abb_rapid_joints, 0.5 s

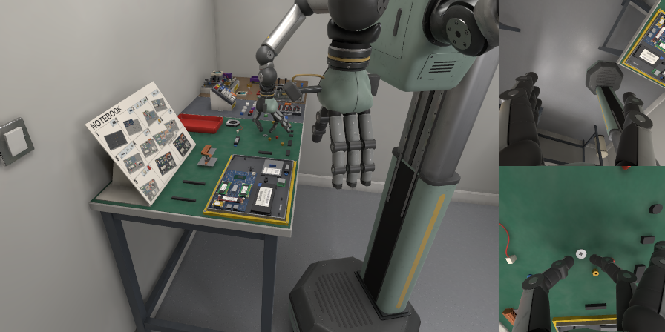R joints 80 81 -122 111 -51 -16 -43, 330 -448 35, 0 0 -100, -93 36 0, 24, tips 0 -21 145, 23 102 129, 0 20 147, -23 102 129. L joints 150 65 -138 128 -84 22 -126, 397 360 360, 0 0 -100, 1 -100 0, 126, tips 0 76 145, 23 -74 147, 0 -74 147, -23 -74 147. Torso joints 889. Base. Camera 615 798 620, -14 -84 -52, -99 17 0
T_ROB_R: MoveAbsJ [80.2,81.0,-121.7,111.5,-51.1,-15.6,-43.5], vmax, fine, tool0;
T_ROB_R: g_MoveTo 23.7;
T_ROB_R: Set_thumb [0.0,-21.4,144.8];
T_ROB_R: Set_index [23.0,102.3,129.4];
T_ROB_R: Set_middle [0.0,20.0,146.9];
T_ROB_R: Set_ring [-23.0,102.2,128.9];
T_ROB_L: MoveAbsJ [150.1,65.3,-138.3,127.9,-83.8,22.0,-125.8], vmax, fine, tool0;
T_ROB_L: g_MoveTo 126.1;
T_ROB_L: Set_thumb [0.0,75.7,144.9];
T_ROB_L: Set_index [23.0,-74.0,146.6];
T_ROB_L: Set_middle [0.0,-74.0,146.6];
T_ROB_L: Set_ring [-23.0,-74.0,146.6];
Set_torso [888.6];
Set_base [0.0,0.0,0.0];

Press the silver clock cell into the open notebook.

T_ROB_R: MoveAbsJ [78.9,79.8,-122.0,110.4,-49.5,-15.8,-44.0], vmax, fine, tool0;
T_ROB_R: g_MoveTo 23.8;
T_ROB_R: Set_thumb [0.0,-21.3,144.8];
T_ROB_R: Set_index [23.0,102.4,129.3];
T_ROB_R: Set_middle [0.0,20.1,146.8];
T_ROB_R: Set_ring [-23.0,102.3,128.6];
Set_base [0.1,0.0,0.0];
